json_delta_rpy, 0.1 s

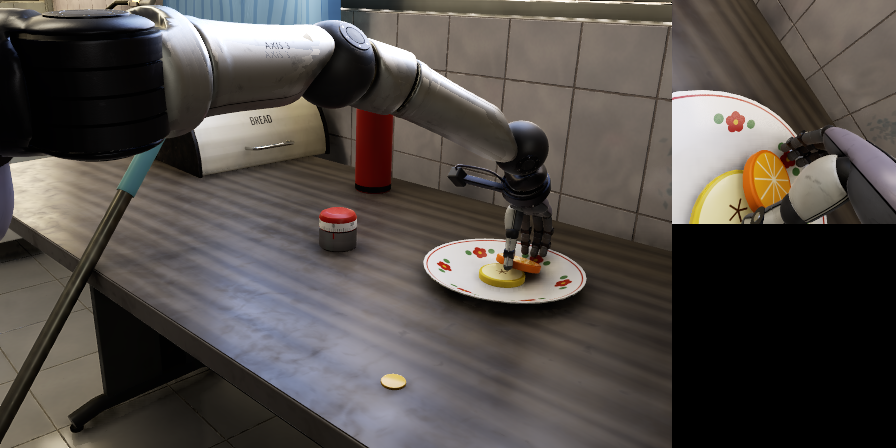R 472 -629 779, -4 5 -100, 79 -61 -7, 72, tips 12 -3 104, 18 82 105, 3 82 106, -10 82 102. Camera -427 -320 1156, 94 -4 -34, -4 -100 1

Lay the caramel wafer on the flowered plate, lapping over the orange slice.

{"arm": {"position": {"x": -3.3, "y": 2.8, "z": 10.2}, "rotation": {"roll": -1.0, "pitch": -0.5, "yaw": 0.0}}}
